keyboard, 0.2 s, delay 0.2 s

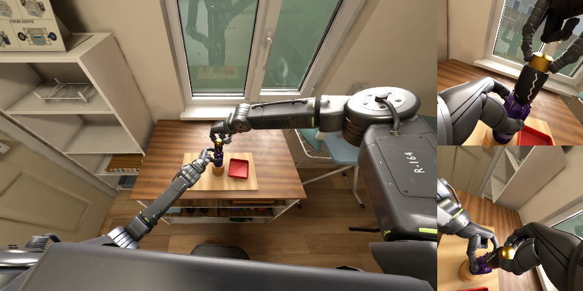R -1 498 409, 2 100 -1, -78 2 62, 21, tips 14 22 104, 20 55 105, 5 57 105, -8 34 49, -18 34 45. L -7 601 410, 79 50 35, 40 0 -92, 41, tips 13 -11 104, 19 -64 105, 6 -64 105, -8 -36 47, -18 -35 43. Base. Head 5 52. Camera 763, 0 79 61, 100 0 0

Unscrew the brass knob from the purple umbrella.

R> d1 w1 q23 x15 L> x15
